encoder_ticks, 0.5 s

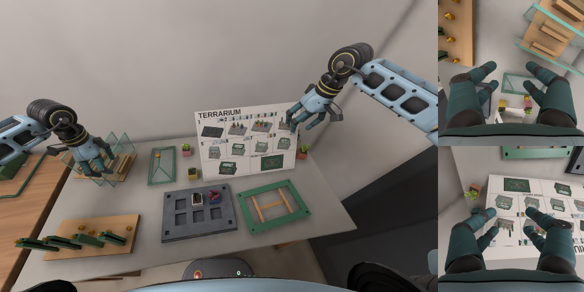R joints 87 60 -78 92 -88 91 110, 526 -299 260, 10 12 -99, -22 97 9, 45, tips 19 -31 131, 19 31 131, -19 30 131, -19 -30 131. L joints 68 76 -72 105 -96 88 44, 443 378 170, 0 0 -100, 96 28 0, 46, tips 19 31 132, 19 -31 131, -19 -30 131, -19 30 131. Torso joints 762. Base. Head -3 51. Camera 130 -3 637, 63 -3 -77, -5 -100 0
3042,2733,1157,3098,1043,3079,3298,45,19,-31,131,19,31,131,-19,30,131,-19,-30,131,2824,2913,1228,3240,957,3049,2548,46,19,31,132,19,-31,131,-19,-30,131,-19,30,131,762,0,0,2048,2019,2623

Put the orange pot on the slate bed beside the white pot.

3029,2699,1174,2774,1040,3056,3294,45,19,-31,131,19,31,131,-19,30,131,-19,-30,131,2824,2913,1228,3239,957,3050,2548,46,19,32,132,19,-31,131,-19,-30,131,-19,30,131,762,0,0,2048,2019,2623
